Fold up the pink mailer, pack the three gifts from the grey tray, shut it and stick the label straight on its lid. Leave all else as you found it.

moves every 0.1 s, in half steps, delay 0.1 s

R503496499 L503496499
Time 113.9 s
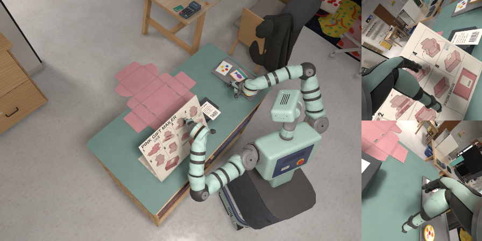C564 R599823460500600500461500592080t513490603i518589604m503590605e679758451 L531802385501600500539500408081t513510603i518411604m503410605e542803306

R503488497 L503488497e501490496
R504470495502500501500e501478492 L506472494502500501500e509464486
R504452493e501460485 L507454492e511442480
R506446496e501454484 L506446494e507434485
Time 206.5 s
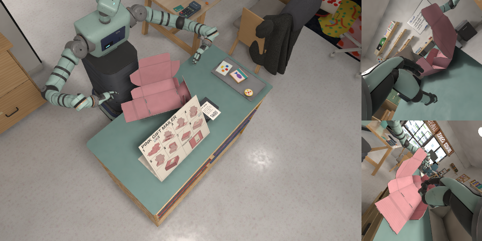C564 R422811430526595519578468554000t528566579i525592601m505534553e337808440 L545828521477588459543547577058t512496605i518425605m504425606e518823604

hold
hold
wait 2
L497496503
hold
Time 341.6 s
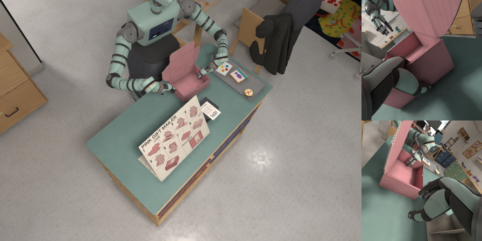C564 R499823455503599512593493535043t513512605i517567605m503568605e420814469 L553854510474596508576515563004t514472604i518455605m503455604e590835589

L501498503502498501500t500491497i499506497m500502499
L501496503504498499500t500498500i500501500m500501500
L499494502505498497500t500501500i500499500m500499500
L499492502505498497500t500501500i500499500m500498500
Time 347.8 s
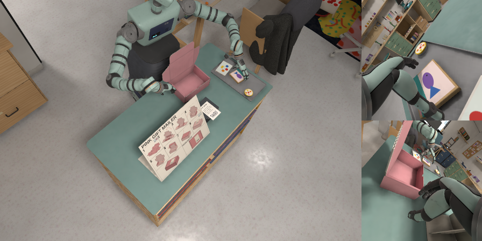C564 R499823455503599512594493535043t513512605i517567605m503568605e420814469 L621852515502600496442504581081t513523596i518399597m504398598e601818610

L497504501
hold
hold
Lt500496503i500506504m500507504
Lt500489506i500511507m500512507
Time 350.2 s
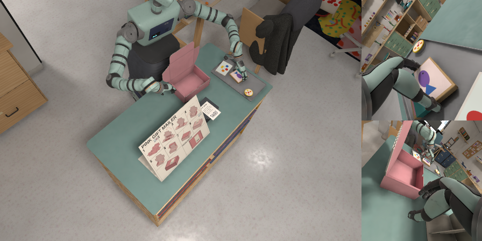C564 R499823455503599512594493535043t513512605i517567605m503568605e420814469 L621853515502600496442504581081t513512603i518408603m503409604e601820610

L497454501
L499438502
L499436502
L497450501
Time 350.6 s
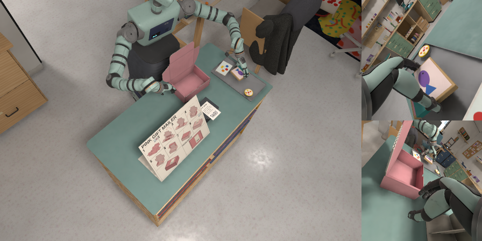C564 R499823455503599512594493535043t513512605i517567605m503568605e420814469 L621844515502600496442505581081t513512603i518408603m503409604e602816610

L497474501
hold
L499496502
hold
L491486503500504500500t501480504i500516504m500509502
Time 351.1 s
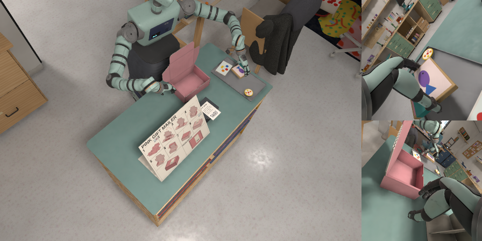C564 R499823455503599512594493535043t513512605i517567605m503568605e420814469 L621839515502600496442505581081t513512603i518408603m503409604e603812609

L476466503500514500500
L453446501501530503500
L428434501503548505500
L411440502504562508500
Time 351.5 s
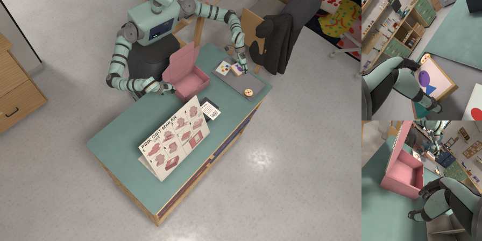C564 R499823455503599512594493535043t513512605i517567605m503568605e420814469 L616833515501600496452504588081t513512603i518409603m503409605e603810609

L403460501503566509500
L401478501503568509500
L401490501503568509500e493518464
L399494498503568509500e491522453
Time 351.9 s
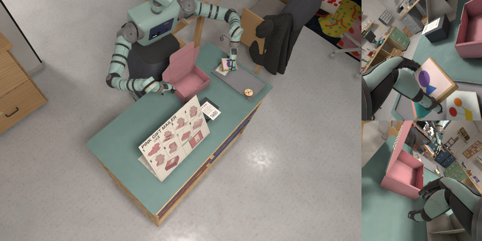C564 R499823455503599512594493535043t513512605i517567605m503568605e420814469 L595824515494600499498500600081t513513602i518409603m503410605e603807607

L398494497503568509500e489518444
L393494485503564509500
L387494465502558507500
L386494443500546506500
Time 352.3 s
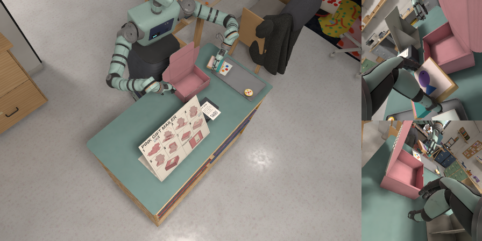C564 R499823455503599512594493535043t513512605i517567605m503568605e420814469 L573824513489599506546500589081t513513602i518409603m503410605e601811596

L393496430498532506500
L401500425496522505500
L405504424494518504500e435514404
L421524440495514503500
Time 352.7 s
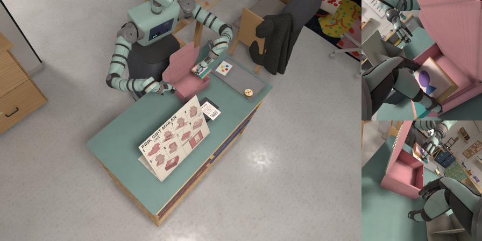C564 R499823455503599512594493535043t513512605i517567605m503568605e420814469 L549824498488599508569502573081t513513602i518409603m503410605e592811574

L448556466496508501500
L472578489494504498500
L489586503494500498500
L495580509t499480504i499515504
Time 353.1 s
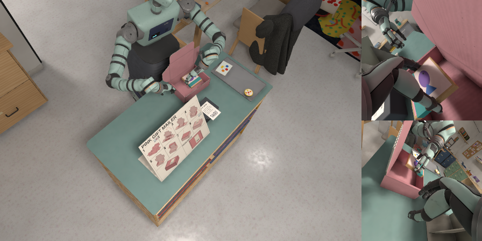C564 R499823455503599512594493535043t513512605i517567605m503568605e420814469 L537835489488599507574505567081t513513602i518409603m503410605e583819565

L495568509498500499500
L496552507
L499536504498500499500
L501520503
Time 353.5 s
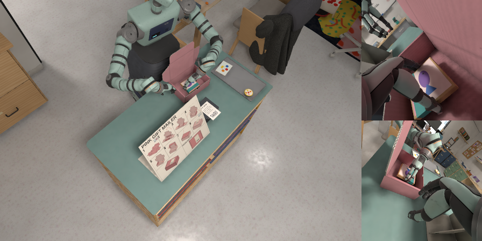C564 R499823455503599512594493535043t513512605i517567605m503568605e420814469 L536851490488599505574505567081t513513602i518409603m503410605e581829568

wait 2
Lt500485503i500511503m500507501
Lt500495501i500504501m500502500
Lt500501500i500499500m500499500
Lt500502499i500499499m500499499
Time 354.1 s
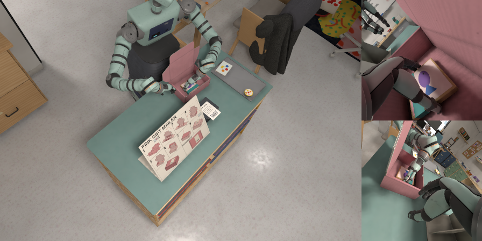C564 R499823455503599512594493535043t513512605i517567605m503568605e420814469 L536854490489599504574506567081t512513602i518409603m503409605e580831569

Lt500502499i500499499m500498499
Lt500502498i500498498m500498498
Lt500504497i500494496m500494496
Lt499506496i500494496m500493496
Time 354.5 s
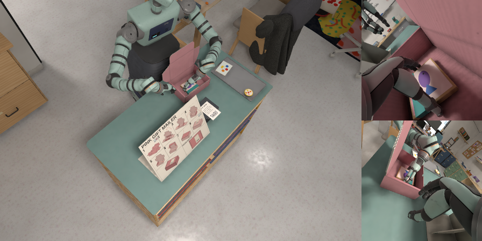C564 R499823455503599512594493535043t513512605i517567605m503568605e420814469 L536854490489599504574505567081t512516601i518407602m503407603e580831569

Lt500504497m500495497
Li500498499
L499494504t501500500
L499478502505500497500
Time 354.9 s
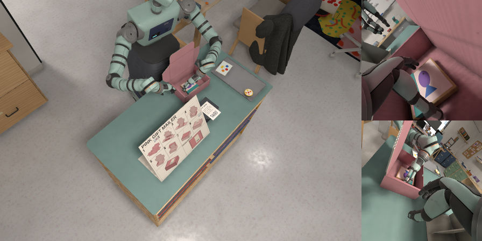C564 R499823455503599512594493535043t513512605i517567605m503568605e420814469 L536854490489599504574505567081t512521597i518401598m503400599e580831569

L502456501512500496500
L505430497
L507410498e506446477
L516402508502498501500e513446487
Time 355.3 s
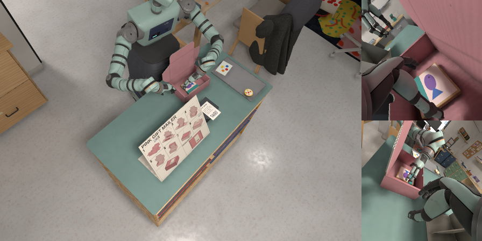C564 R499823455503599512594493535043t513512605i517567605m503568605e420814469 L536845490491599510574500567081t513520598i518400598m503400599e582823565

L534408520502494501500
L554434539500490500500
L569462559500486500500
L578480568500484500500
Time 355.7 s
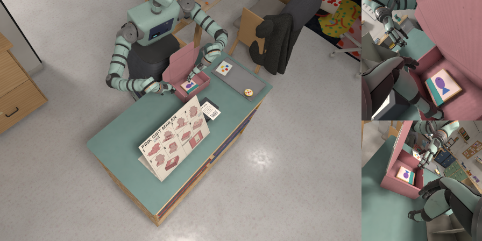C564 R499823455503599512593493535043t513512605i517567605m503568605e420814469 L543827494490599510571500570081t513520598i518400598m503400599e588812567

L580490571500482500500
L575494565502478501500
L569496559502474501500e528504575
L559498549500470500500
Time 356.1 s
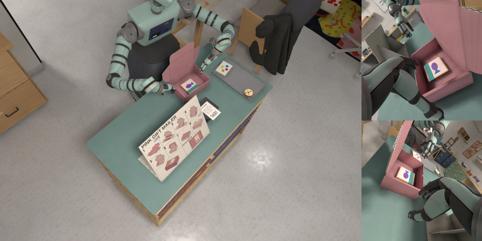C564 R499823455503599512594493535043t513512605i517567605m503568605e420814469 L560824508489599508560500580081t513520598i518400598m503400599e598811585

L550500540500466500500
L541502528502464501500
L533502522500464500500
L526502517500464500500
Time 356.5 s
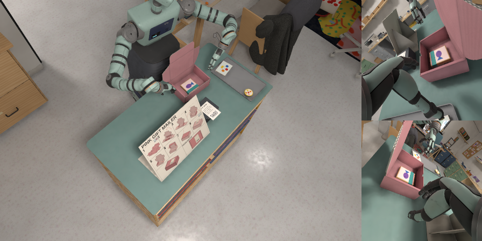C564 R499823455503599512594493535043t513512605i517567605m503568605e420814469 L572824516487599505538500592081t513520598i518400598m503400599e602811600

L523502514500464500500
L523502514500462500500
L523502514500462500500
L523502514500464500500
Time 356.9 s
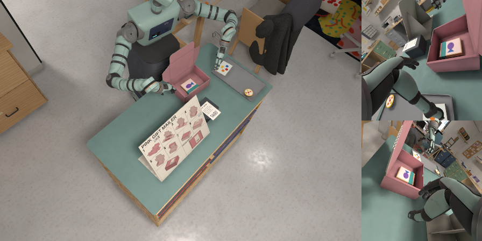C564 R499823455503599512594493535043t513512605i517567605m503568605e420814469 L577826519485599501511500599081t513520598i518400598m503400599e603809609

L523502514501464498500
L523502514501464498500
L523502514500464500500
L523504514500464500500e500498513
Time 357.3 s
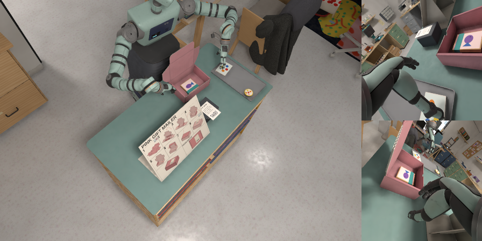C564 R499823455503599512594493535043t513512605i517567605m503568605e420814469 L583827522486599498483500599081t513520598i518400598m503400599e604806614

L523506514498462499500
L521506513498462499500
L523508514500464500500
L523514514500464500500
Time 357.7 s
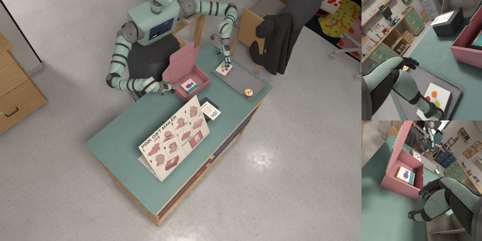C564 R499823455503599512594493535043t513512605i517567605m503568605e420814469 L588829525487599493455500589081t513520598i518400598m503400599e604804618

L523522514500464500500
L521526513500464500500
L521528513500464500500
L519532513501466498500
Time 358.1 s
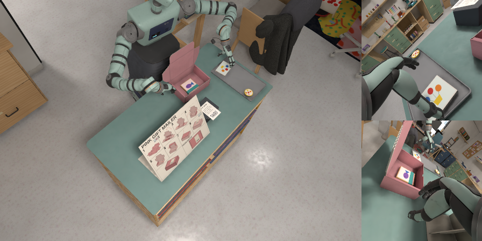C564 R499823455503599512594493535043t513512605i517567605m503568605e420814469 L593834527489599490433500574081t513520598i518400598m503400599e604803620

L517530512501470498500
L510518508500482500500
hold
hold
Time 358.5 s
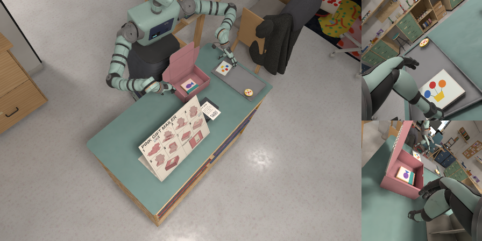C564 R499823455503599512594493535043t513512605i517567605m503568605e420814469 L597840529492599489419500558081t513520598i518400598m503400599e603805620

hold
L496512505500498500500t500496502i500505503m500505503
L496528507
L498532506498498499500t500496502i500505503m500505503
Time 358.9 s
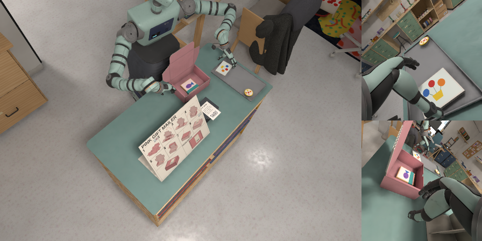C564 R499823455503599512594493535043t513512605i517567605m503568605e420814469 L597843530492599489418499557081t513519599i518403600m503403601e603806620

L499530504i500504503m500505503
L499530504t500499501i500504502
L499528502t500499501i500503502
L503520499t500498502
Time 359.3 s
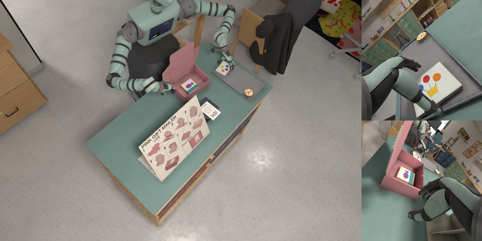C564 R499823455503599512594493535043t513512605i517567605m503568605e420814469 L597850530492599488417500557081t513516600i518408603m503408604e603810621

L505512497t500497502
L508508496t500495501i500504501m500502500
L508506496t500498501i500501500m501500500
L505502497
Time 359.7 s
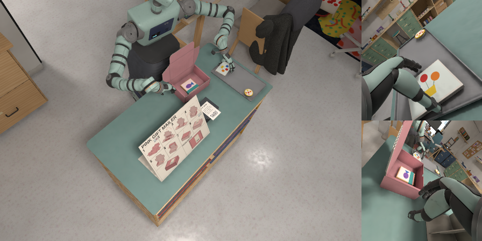C564 R499823455503599512594493535043t513512605i517567605m503568605e420814469 L599853529492599488418500557081t513512602i518411604m503410604e602812621

Lm500499500
Li500499500
hold
Lt500496501i500502501m500502501
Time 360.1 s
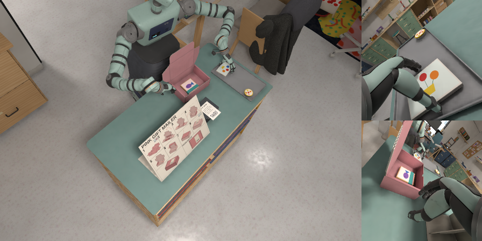C564 R499823455503599512594493535043t513512605i517567605m503568605e420814469 L599854529492599488418500557081t513513603i518409603m504409604e602813621

Lt500491502i500508502m500508501
Lt500488502i500513502m500512501
Lt500492501m500512500
Lt500498500i500501500m500499500
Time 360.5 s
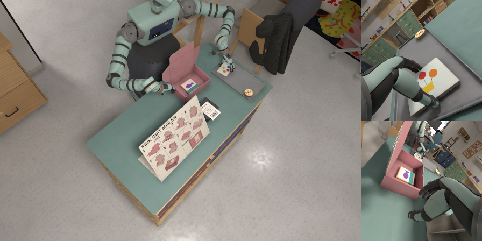C564 R499823455503599512594493535043t513512605i517567605m503568605e420814469 L599854529492599488418500557075t513505604i518418605m504417605e602813621

Lt500490502i500502501m500498500
Lt500483502i500506501m500501500
Lt500481502i499511502m500505500
Lt501484501i499512502m500506500
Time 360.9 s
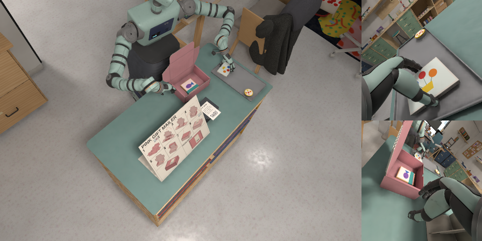C564 R499823455503599512594493535043t513512605i517567605m503568605e420814469 L599854529492599488418500557073t513502605i518417605m503416605e602813621

Lt501483501i499513502m500507501
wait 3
L497496501
L497494501
L499482502
L499466502
L497448501
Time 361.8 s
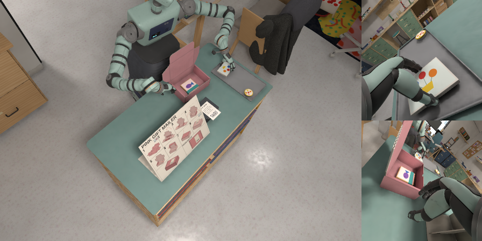C564 R499823455503599512594493535043t513512605i517567605m503568605e420814469 L599852529492599488418500557072t513502605i517418606m503417606e602812621

L499438502
L499446504
L497458501
L497476501
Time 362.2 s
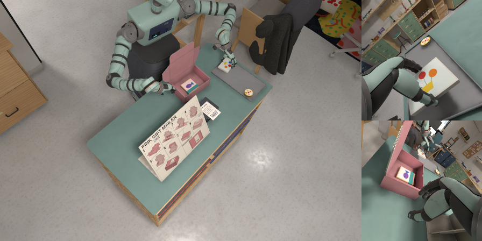C564 R499823455503599512594493535043t513512605i517567605m503568605e420814469 L599840529492599488418500557072t513502605i517418606m503417606e603806620

L499490502
L499496502
hold
L497494501500502500500
L490478499500512500500
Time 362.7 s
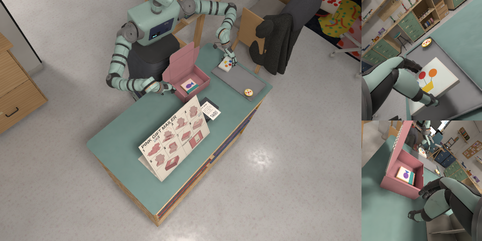C564 R499823455503599512594493535043t513512605i517567605m503568605e420814469 L599839529492599488418500557072t513502605i517418606m503417606e604804620

L481462494500524500500
L470446488501542498500
L461438483501556498500
L458450482502562501500e502506482
